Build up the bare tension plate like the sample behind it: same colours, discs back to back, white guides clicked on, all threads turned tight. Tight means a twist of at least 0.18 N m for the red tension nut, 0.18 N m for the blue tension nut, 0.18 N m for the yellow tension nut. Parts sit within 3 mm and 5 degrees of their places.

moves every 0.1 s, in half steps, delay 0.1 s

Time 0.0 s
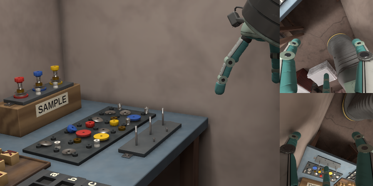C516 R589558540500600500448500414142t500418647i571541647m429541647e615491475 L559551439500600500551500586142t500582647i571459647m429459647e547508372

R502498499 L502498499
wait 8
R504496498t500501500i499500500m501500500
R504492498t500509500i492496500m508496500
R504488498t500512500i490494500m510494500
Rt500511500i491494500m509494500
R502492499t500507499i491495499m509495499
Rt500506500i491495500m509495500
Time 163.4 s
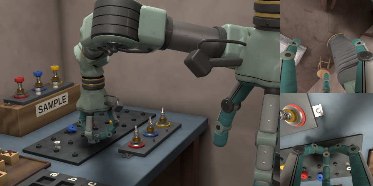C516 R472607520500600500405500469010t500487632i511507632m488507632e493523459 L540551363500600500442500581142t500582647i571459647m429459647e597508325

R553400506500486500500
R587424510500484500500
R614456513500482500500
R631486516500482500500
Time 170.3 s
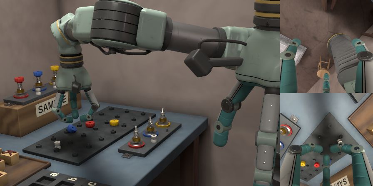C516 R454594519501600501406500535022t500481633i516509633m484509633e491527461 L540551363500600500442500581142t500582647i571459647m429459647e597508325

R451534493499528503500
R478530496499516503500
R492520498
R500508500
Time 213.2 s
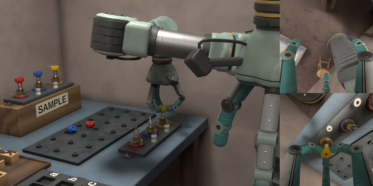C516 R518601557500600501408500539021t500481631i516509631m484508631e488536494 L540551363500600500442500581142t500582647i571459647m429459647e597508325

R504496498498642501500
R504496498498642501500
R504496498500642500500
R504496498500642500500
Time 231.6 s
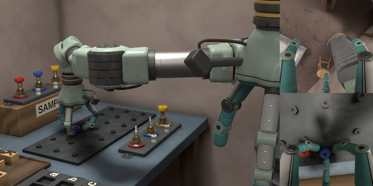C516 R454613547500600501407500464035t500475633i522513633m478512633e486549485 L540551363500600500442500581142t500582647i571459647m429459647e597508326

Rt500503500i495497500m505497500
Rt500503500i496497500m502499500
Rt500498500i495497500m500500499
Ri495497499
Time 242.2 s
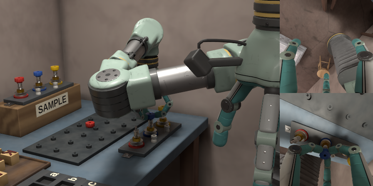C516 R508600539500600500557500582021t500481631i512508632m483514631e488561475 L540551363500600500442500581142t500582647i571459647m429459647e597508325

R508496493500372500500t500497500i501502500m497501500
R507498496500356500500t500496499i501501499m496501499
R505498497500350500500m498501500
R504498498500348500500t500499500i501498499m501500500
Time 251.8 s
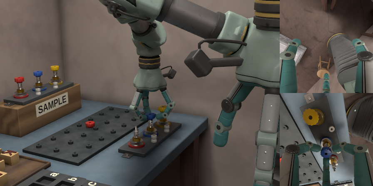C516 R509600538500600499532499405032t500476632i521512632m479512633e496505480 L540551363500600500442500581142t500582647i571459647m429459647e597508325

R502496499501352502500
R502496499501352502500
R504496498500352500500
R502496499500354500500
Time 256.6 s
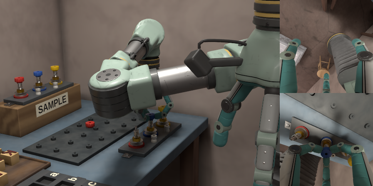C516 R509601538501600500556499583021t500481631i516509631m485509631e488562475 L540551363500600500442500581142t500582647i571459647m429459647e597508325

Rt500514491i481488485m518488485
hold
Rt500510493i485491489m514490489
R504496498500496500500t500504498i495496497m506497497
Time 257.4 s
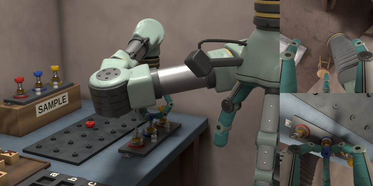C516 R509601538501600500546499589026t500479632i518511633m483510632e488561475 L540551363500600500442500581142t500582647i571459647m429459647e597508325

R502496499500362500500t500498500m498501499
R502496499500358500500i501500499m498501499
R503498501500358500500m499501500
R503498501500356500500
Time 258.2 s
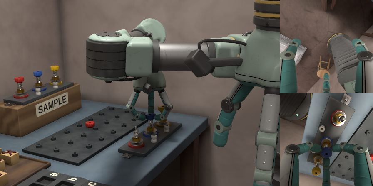C516 R509601538500600500413500549031t500476632i521512632m480512632e487541472 L540551363500600500442500581142t500582647i571459647m429459647e597508325

R502496499500356500500
R503496501500356500500e513428507
R503498501500356500500
R503498501500356500500
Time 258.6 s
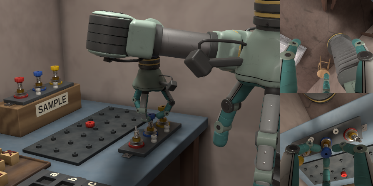C516 R509601538500600500407500463032t500476632i521512632m479512632e489527473 L540551363500600500442500581142t500582647i571459647m429459647e597508325

R502498499500356500500
R502496499500356500500
R502496499498356501500e522430520
R503496501498356501500
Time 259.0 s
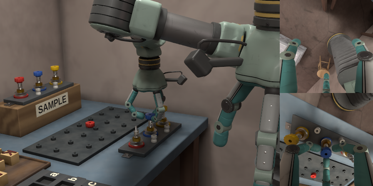C516 R509601538500600500461500408032t500476632i521512632m479512632e492516476 L540551363500600500442500581142t500582647i571459647m429459647e597508325

R503496501500356500500
R503496501501356502500
R502496499501356502500e531434529
R504498498500356500500
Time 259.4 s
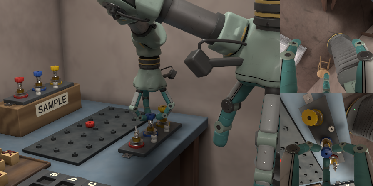C516 R509601538500600500529500404032t500476632i521512632m479512632e495507479 L540551363500600500442500581142t500582647i571459647m429459647e597508325

R504498498500356500500
R502498499500354500500
R502496499500356500500
R502496499500356500500e548438551
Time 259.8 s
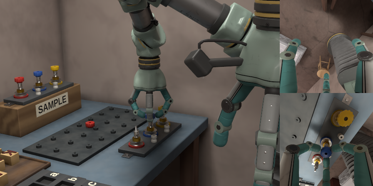C516 R509601538500600499589499454032t500476632i521512632m479512632e501497485 L540551363500600500442500581142t500582647i571459647m429459647e597508325

R503496501500356500500
R503496501499356503500
R503496501499362503500
R502498499501400502500
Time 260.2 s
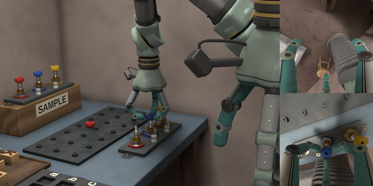C516 R509601538501600499592500540032t500476632i521512632m479512632e511485498 L540551363500600500442500581142t500582647i571459647m429459647e597508325

R502498499500442500500
hold
hold
R502496499
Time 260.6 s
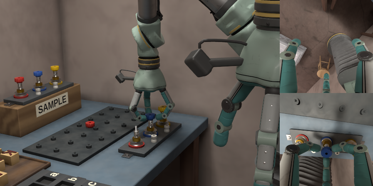C516 R509601538501600500579500561032t500476632i521512632m479512632e514483501 L540551363500600500442500581142t500582647i571459647m429459647e597508325

hold
Rt500505500i497498500m503498500
R503496501501506502500i496498500m504498500
R503498501500516500500t500505500i496498500
R504498500500552500500t500501500i500499500m504498500
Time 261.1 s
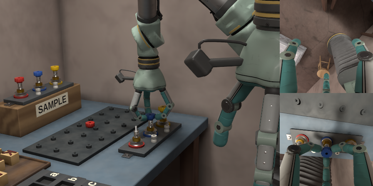C516 R509600538501600500580500560026t500480633i518511633m482510632e514483500 L540551363500600500442500581142t500582647i571459647m429459647e597508325

R504498498500590500500t500501498i496498497m503498498
R502498499500622500500t500508495i487493492m511493493
R502498499500636500500t500511493i483492489m513491490
R502496499500642500500
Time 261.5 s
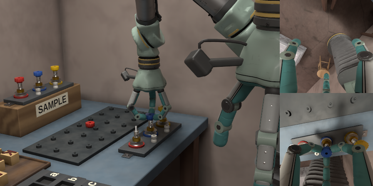C516 R509601538501600499597500526023t500480632i518509632m485510631e510486495 L540551363500600500442500581142t500582647i571459647m429459647e597508325

R502496499501642502500i486493490
R503496501503644501500
R503496501500644500500
R503496501500644500500
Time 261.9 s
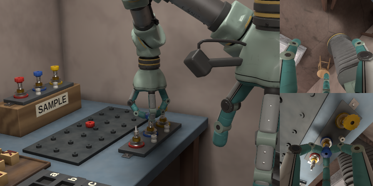C516 R509601538500600499581500442021t500481632i517509631m485509631e500498484 L540551363500600500442500581142t500582647i571459647m429459647e597508325

R504496500500644500500
R504496500500644500500
R504496500500644500500t500510494i485492490m513492490
R504496500500644500500t500512492i483491488m515491488
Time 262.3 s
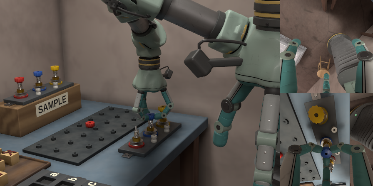C516 R508601538500600500525500403021t500481632i516509631m484509631e495507479 L540551363500600500442500581142t500582647i571459647m429459647e597508325

R504496500500644500500t500513491i482490486m517490486
R504496500500644500500t500514491i481489486m518489486e479568470
R504496498500644500500
R504496498500644500500
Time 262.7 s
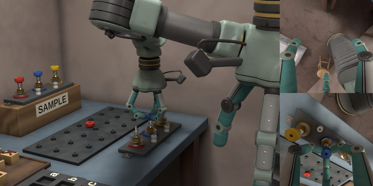C516 R508601538499600500449500414021t500481631i516509631m484509631e491518475 L540551363500600500442500581142t500582647i571459647m429459647e597508325

R504496498500644500500
R504496498500644500500
R504496498500644500500
R504496498500644500500e493566490
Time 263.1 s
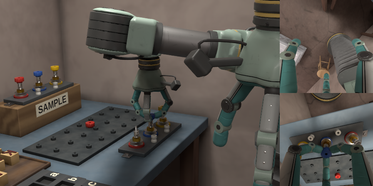C516 R508601538500600501403500476021t500481631i516509631m484509631e488530472 L540551363500600500442500581142t500582647i571459647m429459647e597508325

R504496498500644500500
R504496498500644500500
R504496498500644500500
R504496498501644502500
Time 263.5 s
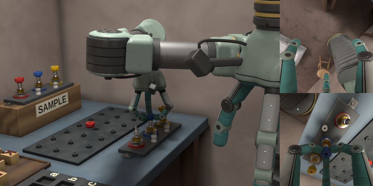C516 R508601538501600501420500560021t500481631i516509631m484509631e487544471 L540551363500600500442500581142t500582647i571459647m429459647e597508325

R504496498501644502500
R504496498501644502500
R504496498500644500500
R504496498500644500500e506556511
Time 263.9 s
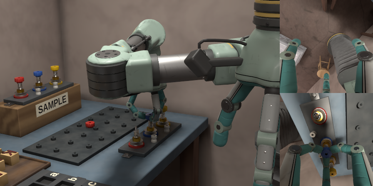C516 R508601538501600501477499597021t500482631i516509631m484509631e487552472 L540551363500600500442500581142t500582647i571459647m429459647e597508325

R504496498500636500500
R504496498500600500500
R504496498500558500500
hold
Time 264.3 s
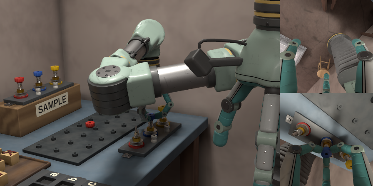C516 R509601538501600500552499586021t500482631i516509632m485509631e488562475 L540551363500600500442500581142t500582647i571459647m429459647e597508325

hold
hold
hold
R504496498500496500500t500510494i485491490m514491490
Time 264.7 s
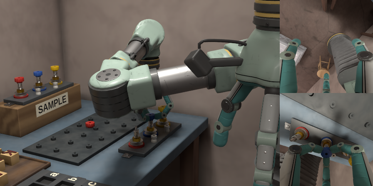C516 R509601538501600500557499582021t500482631i516509632m485509631e488562475 L540551363500600500442500581142t500582647i571459647m429459647e597508325

R504496498500484500500t500504498i494497497m505497497
R504496498500448500500t500499500i500500501m499500500
R502496499498408501500t500498500i501501500m499501500
R502496499498376501500t500497500i502501500m498501500
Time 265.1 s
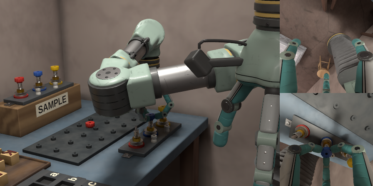C516 R509601538501600500538500592025t500480632i517511633m483510632e488559474 L540551363500600500442500581142t500582647i571459647m429459647e597508325

R502496499500362500500t500497500i502500499m498502500
R502496499500356500500i502500499
R502498499500356500500m499501499
R503498501500356500500e501432488
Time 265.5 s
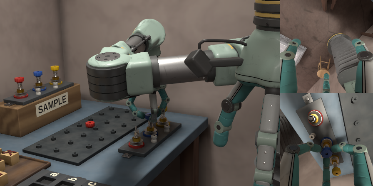C516 R509601538501600500473500596029t500477632i519511632m481511632e487552472 L540551363500600500442500581142t500582647i571459647m429459647e597508325

R503498501501356502500i501500500m499500500
R503496501501356502500
R502496499500356500500t500499500m499501501
R502496499500356500500i501501501
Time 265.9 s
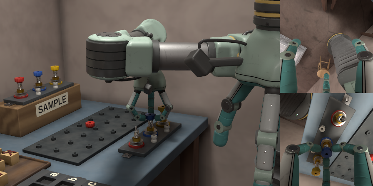C516 R509601538500600501408500539031t500476632i520511632m480511632e487538472 L540551363500600500442500581142t500582647i571459647m429459647e597508325

R502496499500356500500t500499501e511428499
R503496501500356500500
R504496500500356500500
R503496501500356500500
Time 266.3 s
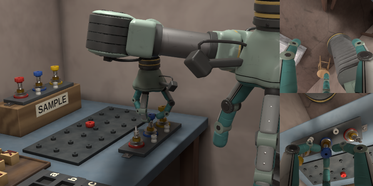C516 R509601538500600500408500462033t500475633i521512633m480512632e489527473 L540551363500600500442500581142t500582647i571459647m429459647e597508325

R502498499500356500500m499500501
R502498499500356500500e519430515
R502496499501356502500
R502496499501356502500
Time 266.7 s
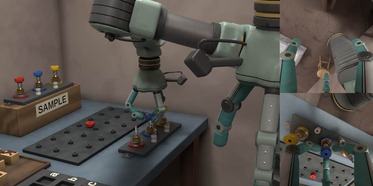C516 R509601538500600500453500412033t500475633i521512633m479512633e491519475 L540551363500600500442500581142t500582647i571459647m429459647e597508325

R504496500500354500500
R504498500500354500500
R503496501500356500500
R502498499500356500500e533436532
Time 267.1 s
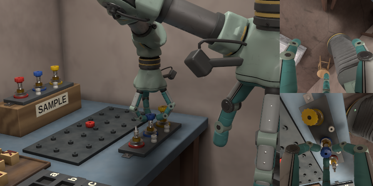C516 R509601538500600499531499405033t500475633i521512633m479512633e495507479 L540551363500600500442500581142t500582647i571459647m429459647e597508325

R502496499500356500500
R502496499500356500500
R503496501501356502500
R502496499499356503500
